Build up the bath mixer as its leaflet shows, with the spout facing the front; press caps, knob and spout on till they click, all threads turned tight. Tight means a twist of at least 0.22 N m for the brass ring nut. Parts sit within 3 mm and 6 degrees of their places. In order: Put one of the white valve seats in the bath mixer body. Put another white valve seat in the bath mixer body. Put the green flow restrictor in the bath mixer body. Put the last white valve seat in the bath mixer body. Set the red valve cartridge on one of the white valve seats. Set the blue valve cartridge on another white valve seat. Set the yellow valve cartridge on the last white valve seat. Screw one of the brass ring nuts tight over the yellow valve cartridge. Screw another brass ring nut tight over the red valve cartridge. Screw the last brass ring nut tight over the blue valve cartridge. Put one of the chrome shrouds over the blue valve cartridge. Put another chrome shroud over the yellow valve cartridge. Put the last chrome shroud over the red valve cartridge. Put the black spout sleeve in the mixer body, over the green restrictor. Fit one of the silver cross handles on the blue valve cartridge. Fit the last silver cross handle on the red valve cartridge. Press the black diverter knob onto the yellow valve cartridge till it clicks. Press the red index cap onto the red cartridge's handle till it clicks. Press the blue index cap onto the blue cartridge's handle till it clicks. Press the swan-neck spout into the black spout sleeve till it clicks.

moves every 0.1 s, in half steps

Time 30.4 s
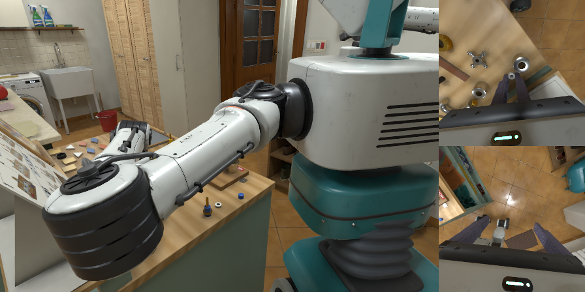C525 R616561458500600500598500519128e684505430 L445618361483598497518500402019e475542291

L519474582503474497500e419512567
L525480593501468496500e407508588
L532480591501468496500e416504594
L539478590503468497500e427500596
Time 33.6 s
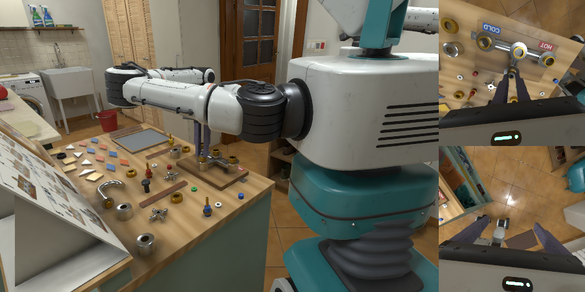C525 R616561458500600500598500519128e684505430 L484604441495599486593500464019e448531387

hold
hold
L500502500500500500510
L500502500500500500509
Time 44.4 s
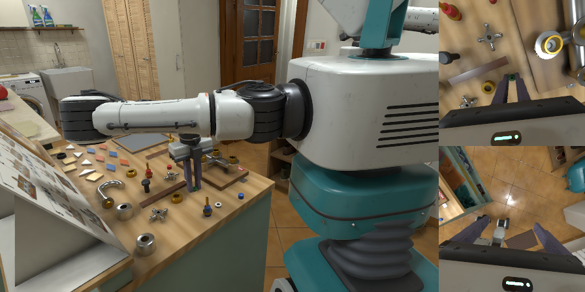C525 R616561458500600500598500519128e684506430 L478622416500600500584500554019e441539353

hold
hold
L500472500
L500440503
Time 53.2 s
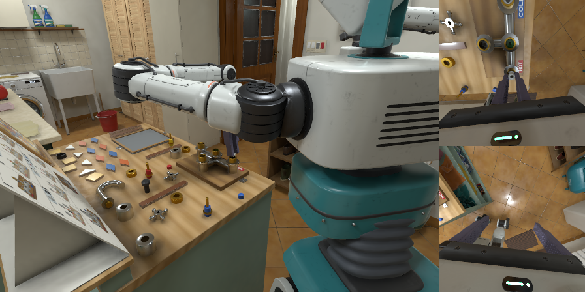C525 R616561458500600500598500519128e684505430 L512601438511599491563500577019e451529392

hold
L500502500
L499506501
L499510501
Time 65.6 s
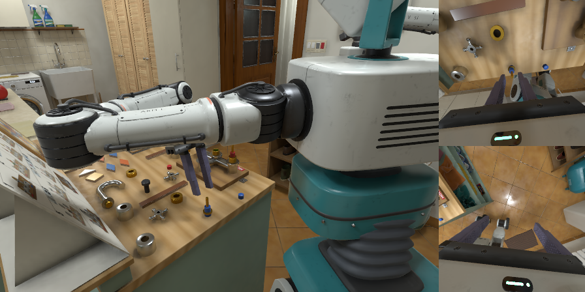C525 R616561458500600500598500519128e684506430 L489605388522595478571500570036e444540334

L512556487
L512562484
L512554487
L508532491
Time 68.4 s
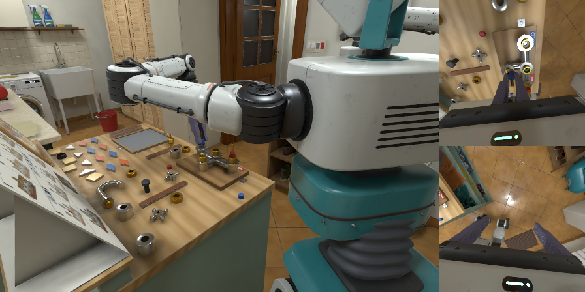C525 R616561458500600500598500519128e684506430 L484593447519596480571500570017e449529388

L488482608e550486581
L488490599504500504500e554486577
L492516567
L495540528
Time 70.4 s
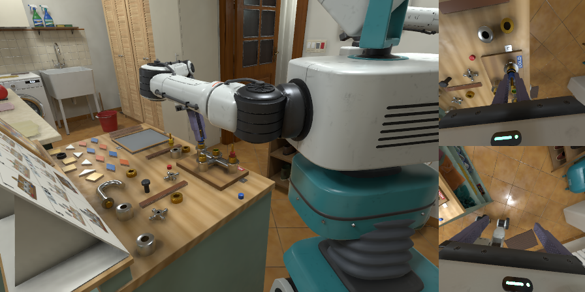C525 R616561458500600500598500519128e684506430 L482600468521596479571500570017e461532407

L500512500496500496500
L500508500
hold
L500500500
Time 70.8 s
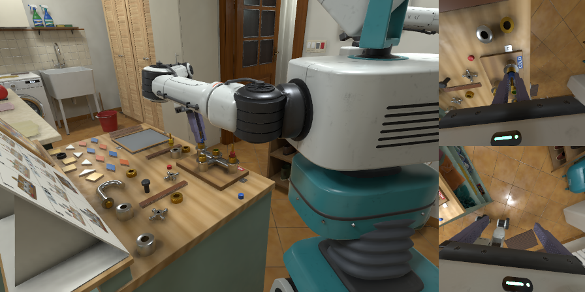C525 R616561458500600500598500519128e684506430 L482602468522595478571500570017e462533408

hold
L500500500500500500513
hold
hold
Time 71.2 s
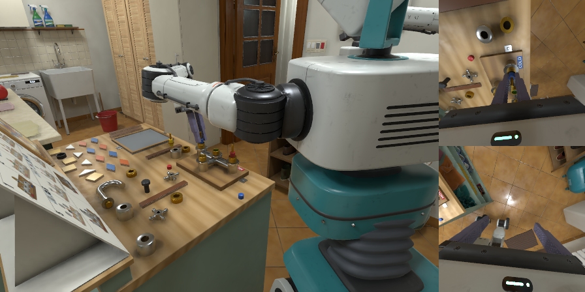C525 R616561458500600500598500519128e684506430 L482602468522595478571500570028e462533408

hold
hold
hold
L500474500
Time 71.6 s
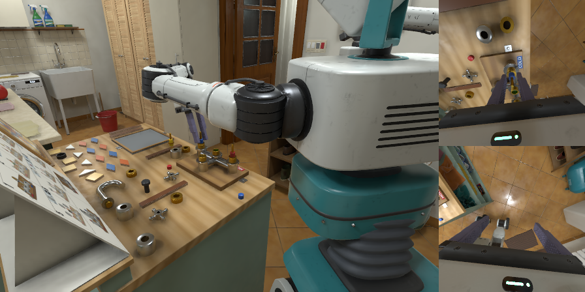C525 R616561458500600500598500519128e684506430 L482601468522595478571500570030e462533408

L497448503501500501506
L483442515507502507500
L468454528516504512500
L456482541520508517500e500478494
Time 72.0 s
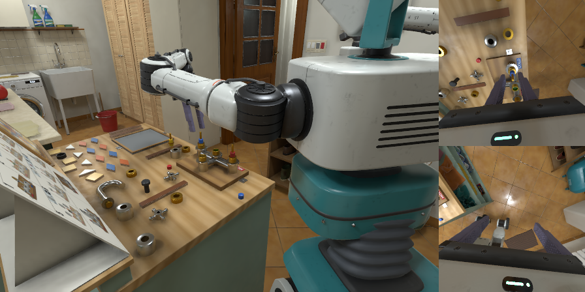C525 R616561458500600500598500519128e684506430 L477590472515598486573499568036e462528407

L449508548525508521500e497488497
L446522551526508522500e491500489
L446522551527510521500e488500486
L446520551527510521500e488504489
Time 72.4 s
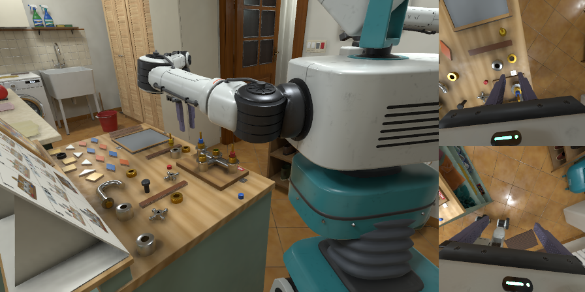C525 R616561458500600500598500519128e684505430 L466594483499600504578498563036e461527406

L446518554529508522500e487510488
L446520554529508522500e487510488
L446518551527508521500e488510489
L447516549526508522500e490510488
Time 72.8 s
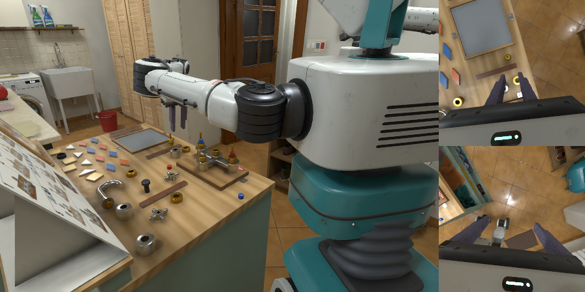C525 R616561458500600500598500519128e684506430 L454598494485596524582499557036e459529403

L452518548525508521500
L463522539519506515500
L471524528513504510500
L485518516
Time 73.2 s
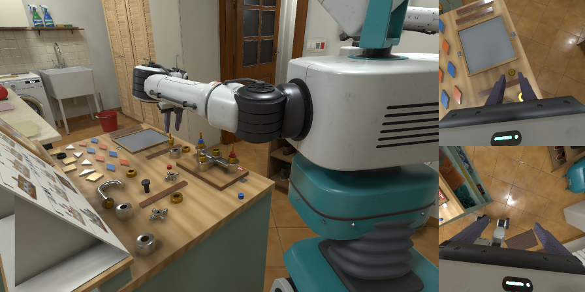C525 R616561458500600500598500519128e684506430 L446603502476590536584500554036e458532403

L494510506
L500504503
hold
hold
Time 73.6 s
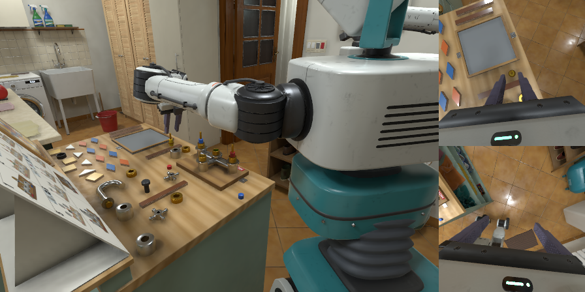C525 R616561458500600500598500519128e684506430 L446604503476590537584500554036e458533403

hold
L495528509
L489556517
L486566523
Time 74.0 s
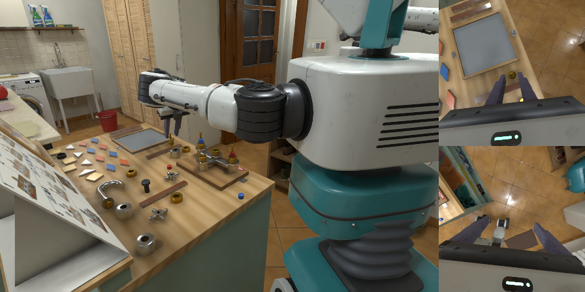C525 R616561458500600500598500519128e684506430 L445610504477590536584500554036e460537406

L485554522
L493532513
hold
hold
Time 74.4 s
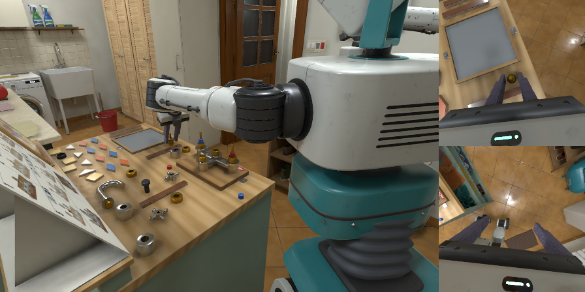C525 R616561458500600500598500519128e684506430 L443618507477590537584500554036e463541409

L499498499500500500474
hold
hold
hold
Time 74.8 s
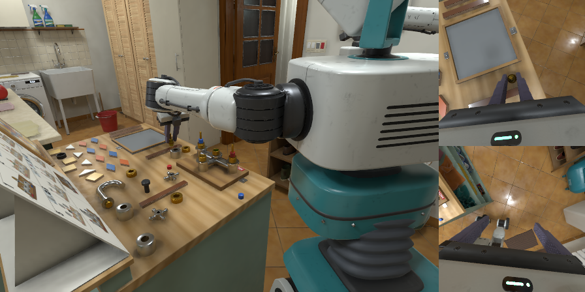C525 R616561458500600500598500519128e684506430 L443618507477590537584500554025e463541409

hold
hold
hold
hold
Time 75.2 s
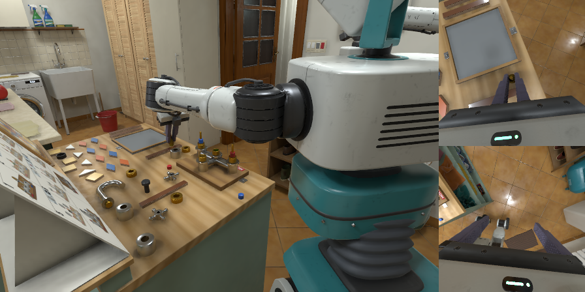C525 R616561458500600500598500519128e684506430 L443617507477590537584500554017e463541409

L506476494
L511450486e478466479
L518432470e471456467
L527430454e465456456
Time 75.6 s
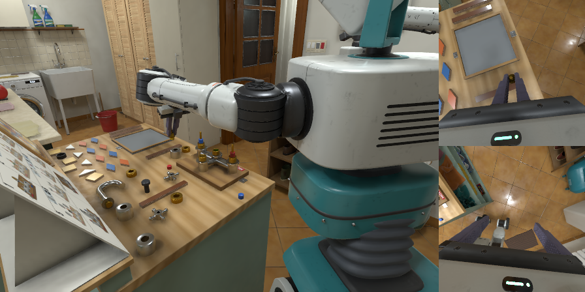C525 R616561458500600500598500519128e684505430 L446606503476590537584500554017e459535405

L540446435e461462443
L548464424497500497500
L552480417
L555486417496500496500
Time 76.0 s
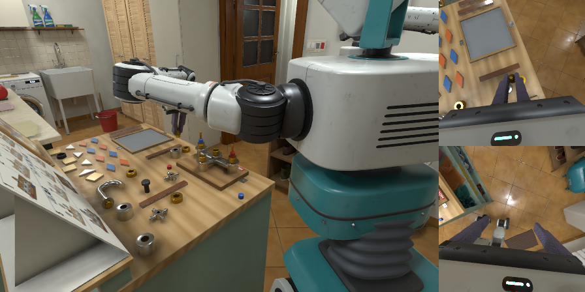C525 R616561458500600500598500519128e684506430 L455599488477590537584500554017e451529392

L555488414
L555488414496500499500
L555488414494500497500e485492458
L553488415
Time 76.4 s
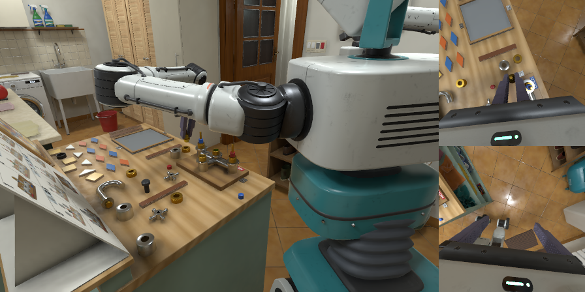C525 R616561458500600500598500519128e684506430 L468596467478591535584500554017e446528380

L553490415496500499500
L553490415496500499500
L553488415494500497500
L551490421
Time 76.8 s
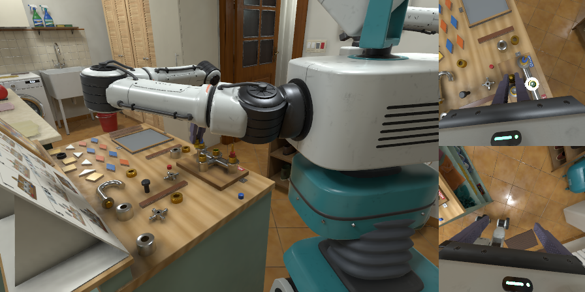C525 R616561458500600500598500519128e684506430 L478594451479592533584500554017e443529372

L537506444
L520520467
L510522484497500497500
L504512496
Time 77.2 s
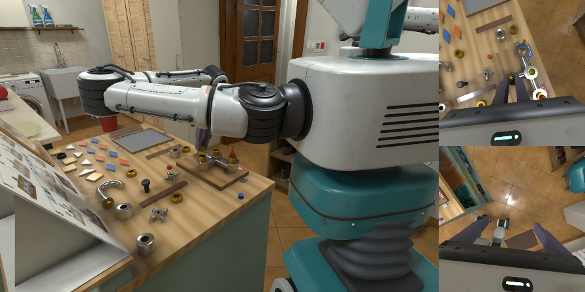C525 R616561458500600500598500519128e684506430 L484597443480593532584500554017e443530370

L500504500
L500502500
Le501494501
L500500500
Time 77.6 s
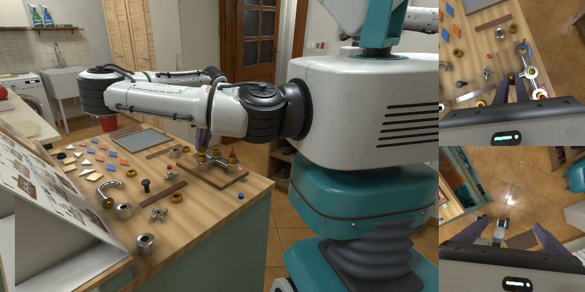C525 R616561458500600500598500519128e684505430 L484597443480593532584500554017e443530370

hold
hold
L501502499
L501506499
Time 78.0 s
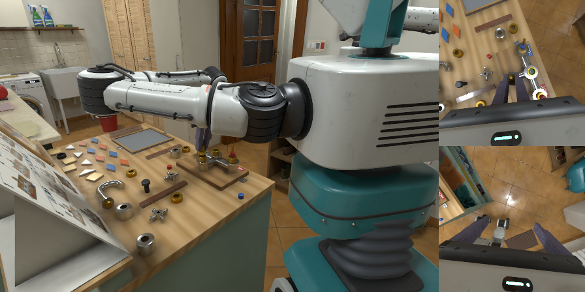C525 R616561458500600500598500519128e684505430 L484597443480593532584500554017e443530370

L501510499
L500510500
L500506503
L499502504501500501500
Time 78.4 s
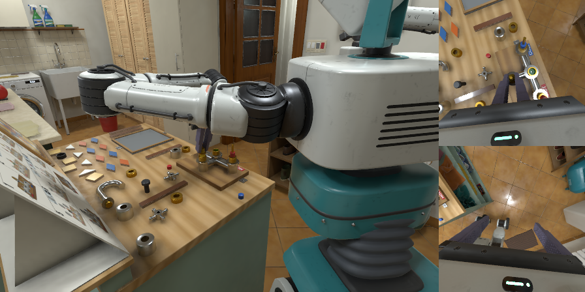C525 R616561458500600500598500519128e684505430 L484599443480593532584500554017e443530370

L499502501504500504500
L501504499509500505500
L503510497509500505500
L501512499
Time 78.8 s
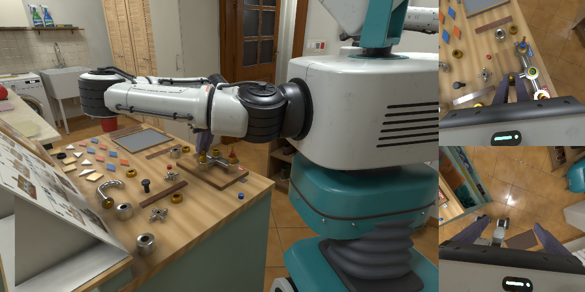C525 R616561458500600500598500519128e684505430 L484600443477590536584500554017e443531370

L501508499501500501500
hold
hold
hold
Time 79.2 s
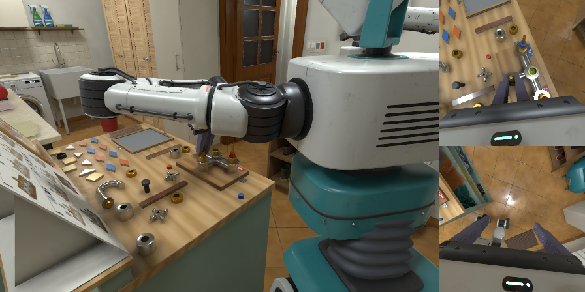C525 R616561458500600500598500519128e684505430 L484601443476590537584500554017e443531370

L500500500500500500513
hold
hold
hold
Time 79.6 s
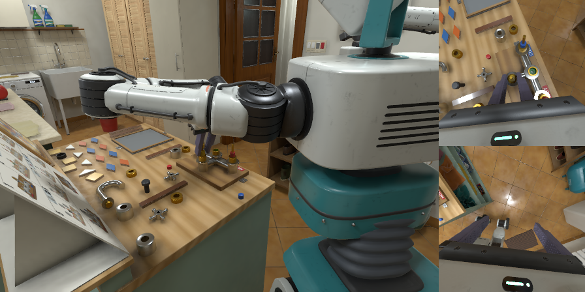C525 R616561458500600500598500519128e684505430 L484601443476590537584500554030e443531370

hold
hold
hold
hold
